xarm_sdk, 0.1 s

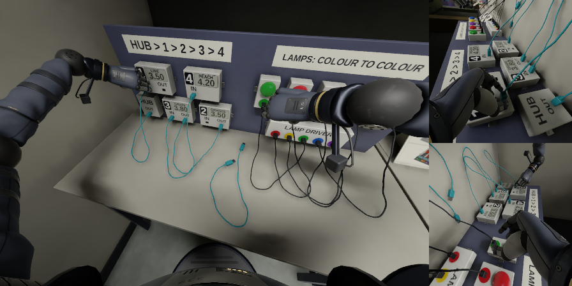R 471 -180 1059, 72 -19 -67, 26 97 0, 17, tips 15 24 124, 15 70 126, 6 43 74, -10 40 66, -22 39 60. L 705 294 1021, 71 -21 -67, 26 97 -3, 11, tips 16 -29 124, 15 -66 126, 7 -44 67, -10 -42 58, -22 -41 53. Base. Head 0 48. Camera 129 0 1321, 67 0 -74, 0 -100 0
right.set_servo_cartesian([470.9, -179.7, 1059.2, 180.0, 48.0, 165.0])
right.set_gripper_position(154)
right.move_thumb(15.1, 24.2, 124.0)
right.move_index(15.0, 70.2, 125.6)
right.move_middle(6.2, 43.1, 74.0)
right.move_ring(-10.3, 40.4, 66.2)
right.move_little(-21.5, 39.2, 59.6)
left.set_servo_cartesian([704.5, 294.5, 1020.8, -177.7, 47.9, 166.8])
left.set_gripper_position(101)
left.move_thumb(15.6, -28.6, 123.6)
left.move_index(15.0, -66.4, 125.8)
left.move_middle(6.8, -43.8, 66.6)
left.move_ring(-9.8, -42.3, 58.4)
left.move_little(-21.9, -40.9, 53.0)
base.move(0.0, 0.0, 0.0)
head.move(0.0, 48.0)

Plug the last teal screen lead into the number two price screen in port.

right.set_servo_cartesian([470.0, -174.8, 1053.1, 180.0, 48.0, 164.5])
right.set_gripper_position(156)
right.move_thumb(15.3, 24.0, 124.0)
right.move_index(14.8, 69.8, 125.5)
right.move_middle(6.4, 43.1, 73.9)
right.move_ring(-10.3, 40.5, 66.2)
right.move_little(-20.6, 38.9, 59.5)
left.set_servo_cartesian([696.7, 297.5, 1028.6, -177.7, 47.9, 166.9])
left.set_gripper_position(158)
left.move_thumb(15.0, -23.5, 124.6)
left.move_index(15.2, -69.9, 125.8)
left.move_middle(5.8, -43.8, 72.6)
left.move_ring(-9.9, -40.5, 63.1)
left.move_little(-20.9, -38.8, 58.0)
